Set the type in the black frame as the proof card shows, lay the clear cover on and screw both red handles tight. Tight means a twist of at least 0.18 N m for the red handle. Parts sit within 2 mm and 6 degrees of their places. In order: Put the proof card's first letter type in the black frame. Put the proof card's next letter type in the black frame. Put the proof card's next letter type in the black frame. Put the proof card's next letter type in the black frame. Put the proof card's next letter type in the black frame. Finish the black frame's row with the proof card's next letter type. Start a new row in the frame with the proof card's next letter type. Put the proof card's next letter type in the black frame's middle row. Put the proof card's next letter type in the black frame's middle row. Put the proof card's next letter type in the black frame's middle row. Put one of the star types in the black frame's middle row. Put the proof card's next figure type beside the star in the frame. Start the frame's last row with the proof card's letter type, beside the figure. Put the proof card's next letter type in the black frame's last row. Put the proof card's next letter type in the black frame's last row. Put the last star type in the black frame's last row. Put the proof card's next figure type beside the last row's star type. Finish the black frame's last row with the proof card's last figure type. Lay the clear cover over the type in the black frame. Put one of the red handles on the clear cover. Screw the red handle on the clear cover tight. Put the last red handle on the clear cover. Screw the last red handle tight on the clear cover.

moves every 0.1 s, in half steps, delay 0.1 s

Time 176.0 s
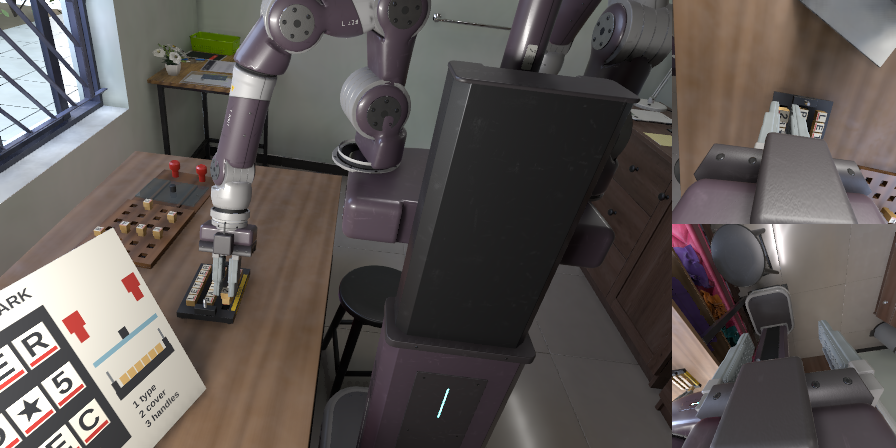C532 R614596506500600501600500491094e614487461 L459649418498594465400500508016e483530443

hold
hold
L500500500
hold
L498500502
L498502502
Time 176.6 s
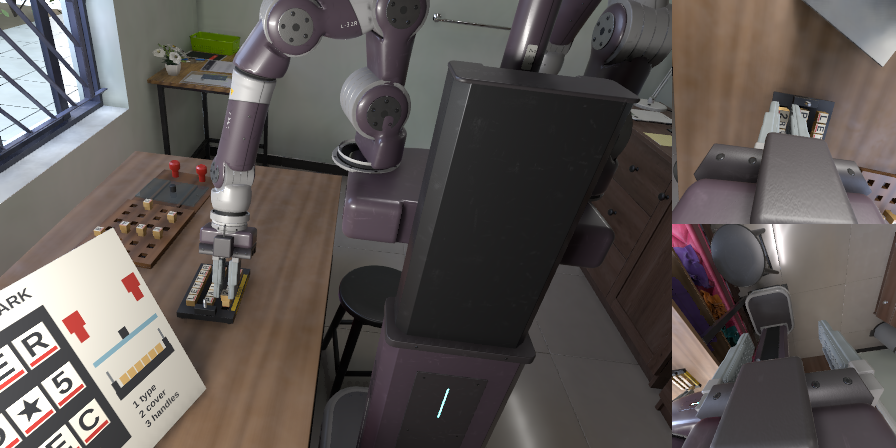C532 R614596506500600501600500491094e614487461 L459650418498594465400500508016e483531443

L500504500
L500508500502500502500
L500512500
L502516500500500500500
L502518500
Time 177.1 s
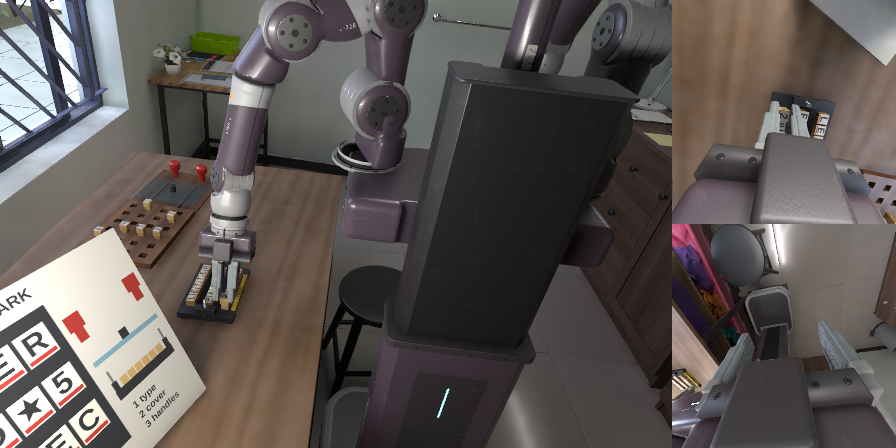C532 R614596506500600501600500491094e614487461 L458653418497594466400500508016e483534443

L502518500
L502512500
hold
L502502500
hold
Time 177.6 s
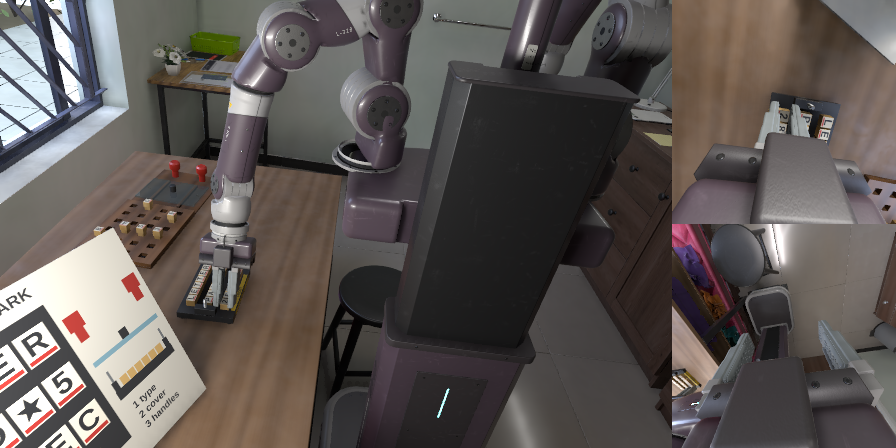C532 R614596506500600501600500491094e614487461 L458655418497594466400500508016e482536443

hold
L502502500500500500504
hold
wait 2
L502494500
L500480500
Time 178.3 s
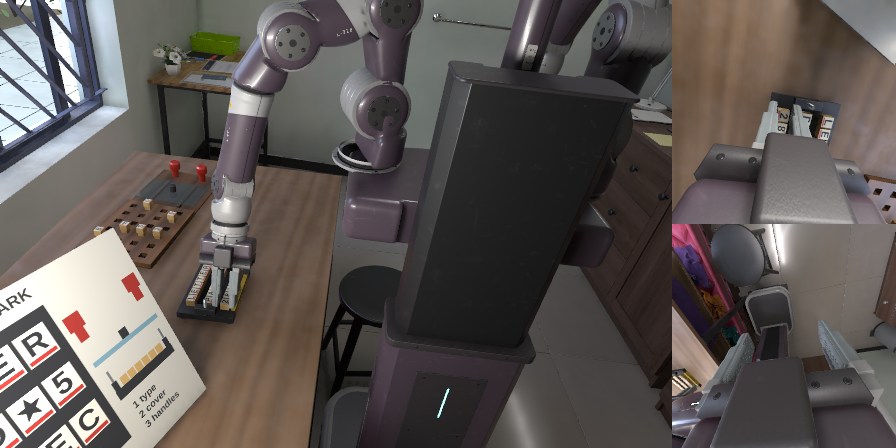C532 R614596506500600501600500491094e614487461 L458655418497594466400500508020e482536443

L500466500
L500460502
L498466510500500498512
L489480524
L477494545502500498500
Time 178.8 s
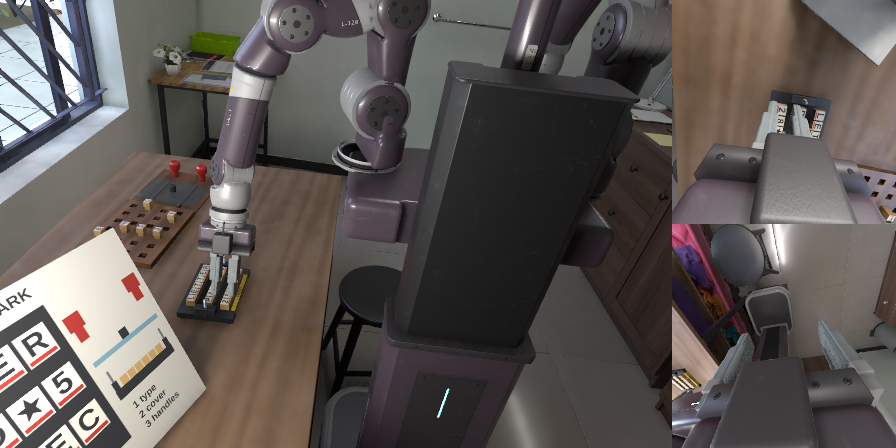C532 R614596506500600501600500491094e614487461 L458647419497594466400500508032e482528445

L467500567506502499500
L460500582508502500500
L456500591510502500500
L453502595512502500500
L453502597515502499500
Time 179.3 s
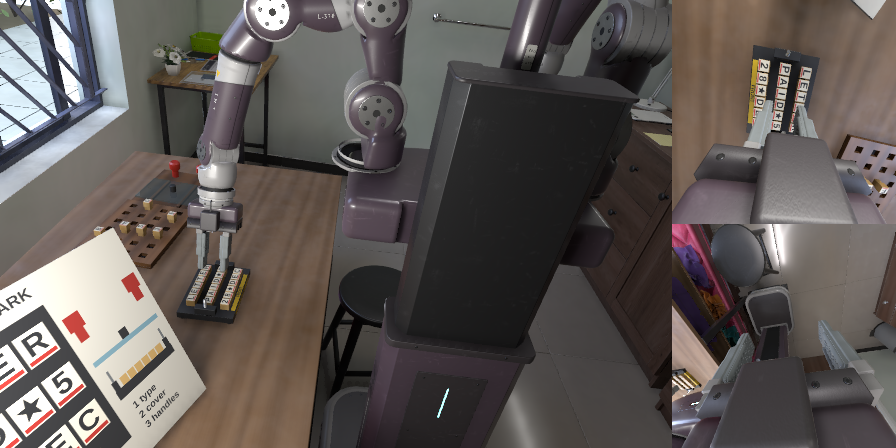C532 R614596506500600501600500491094e614487460 L448647437497595470400500509032e475528453

L453500597516502499500
L453500597516502499500
L453500597516504499500
L453500597516504499500
L453500597516502499500
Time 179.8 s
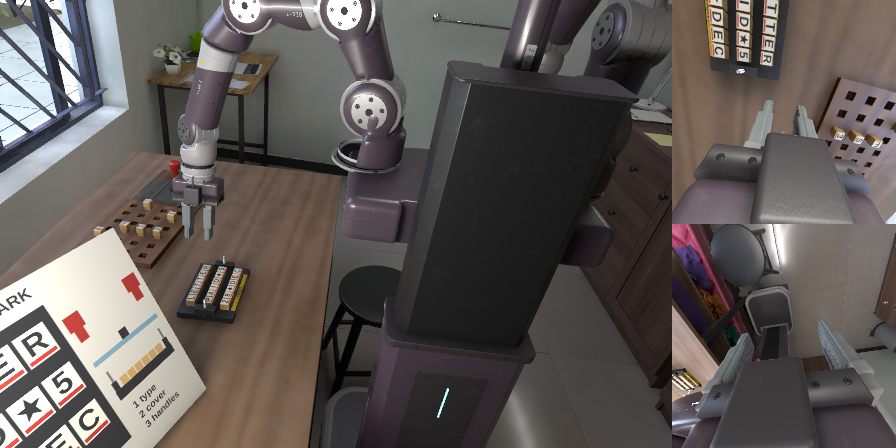C532 R614596506500600501600500491094e614487460 L435647463498598482401500511032e466529466

L455498597516502499500
L453498597516504499500
L453498597516504499500
L453498597516502499500
L453498597516502499500
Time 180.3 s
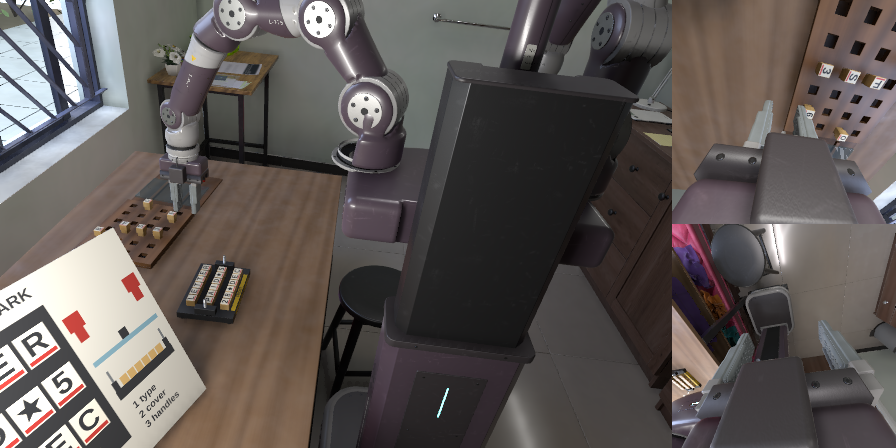C532 R614596506500600501600500491094e615487460 L422648490500600495401501514032e460535477

L455498595516502499500
L455498595516502499500
L456498591516504499500
L460498584515502499500
L467498569510502500500
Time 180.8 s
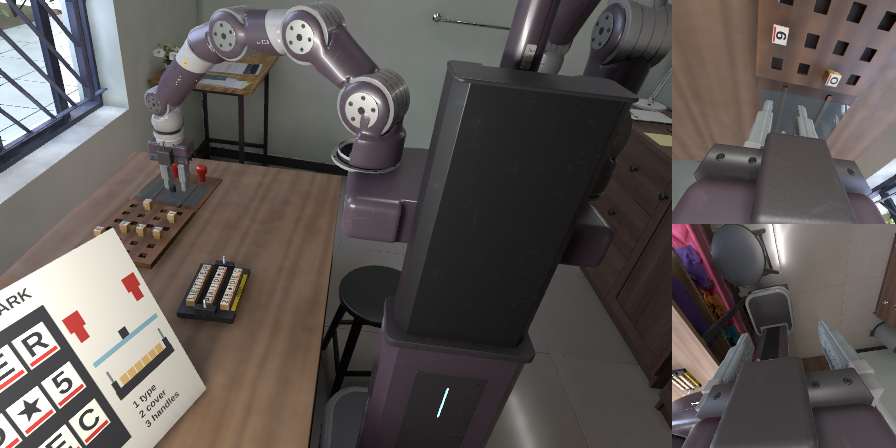C532 R614596506500600501600500491094e615487460 L409648515502600508401501516032e456547486

L477498548508502501500
L485500528506500501500
L491506513
L500508502
L500506498
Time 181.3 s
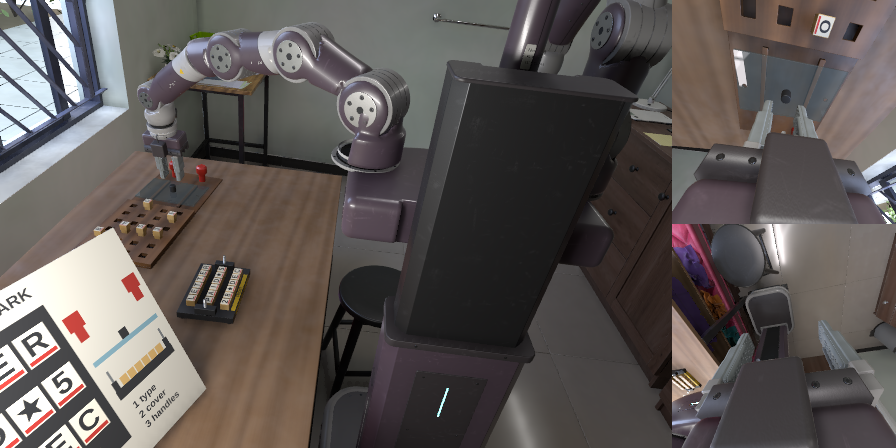C532 R614596506500600501600500491094e615487461 L403649527503599514401501517032e454558490

L500502498
hold
L502500498
hold
hold
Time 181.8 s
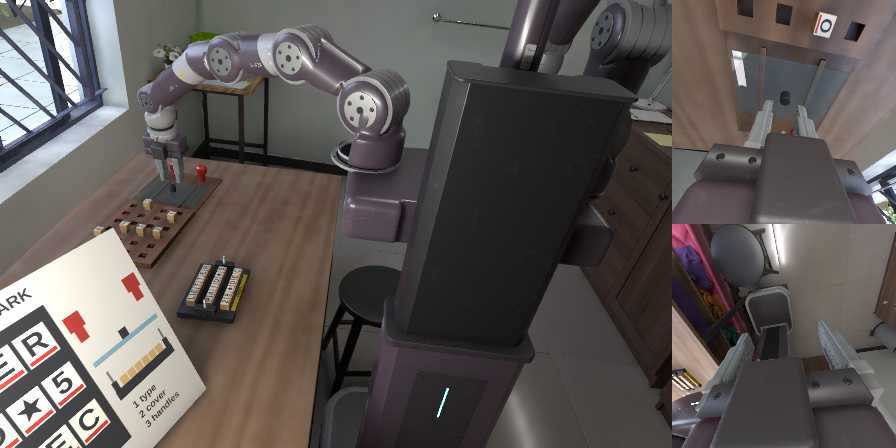C532 R614596506500600501600500491094e615487461 L403650527503599514401500517032e454559490

hold
L500500498
L499510494
L500518492
L501522494
L501520496
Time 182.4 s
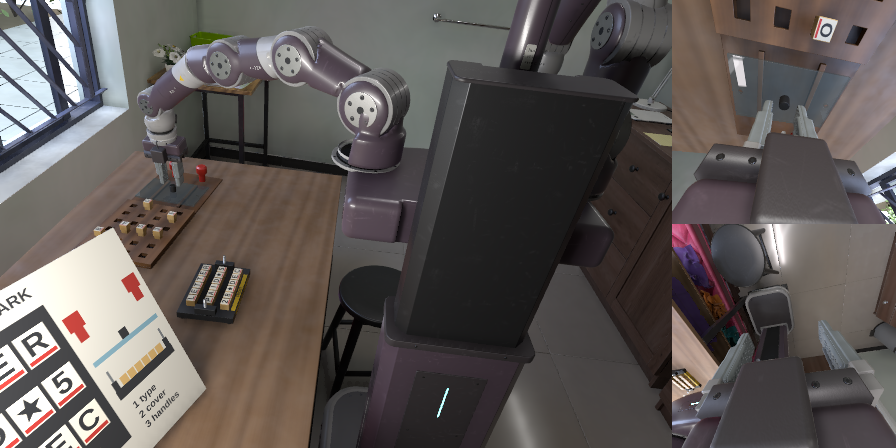C532 R614596506500600501600500491094e615487461 L403653527503599514401500517032e453561489

L501516496
L500508498
L502504498
L502500498
hold
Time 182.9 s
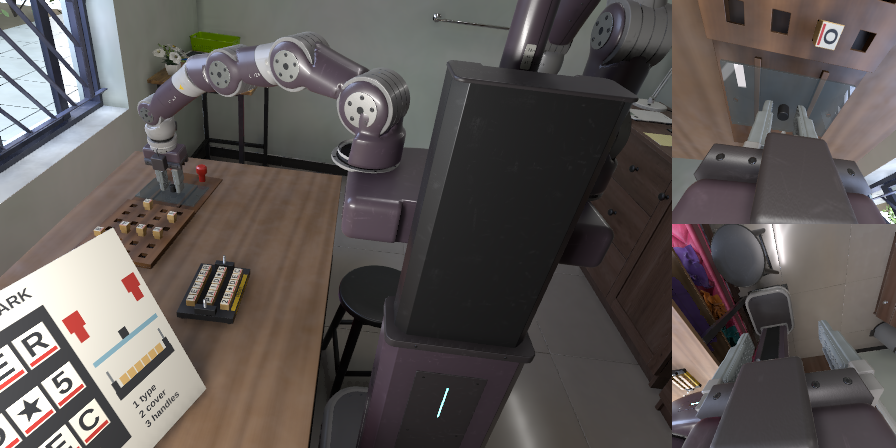C532 R614596506500600501600500491094e615487461 L403657526503599514401500517032e453564489

L502498498500500500480
hold
hold
hold
L500488498
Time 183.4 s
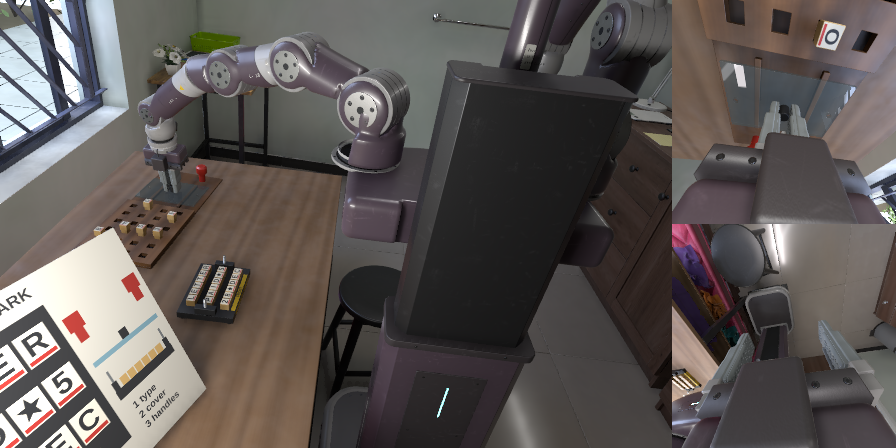C532 R614596506500600501600500491094e615487461 L403657526503599514401500517015e453565489

L500472498500500500496
L500454498
L502434498
L506432491500504500500
L512446482500508500500
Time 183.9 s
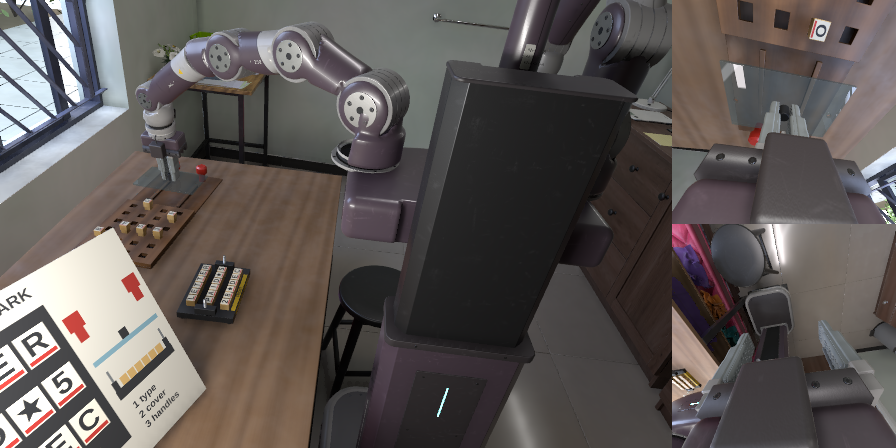C532 R614596506500600501600500491094e615487461 L403645526502599514402500518015e454553489

L519466465500516500500
L527482444500526500500
L537494426498534498500
L545496413498538498500
L551496406500538500500
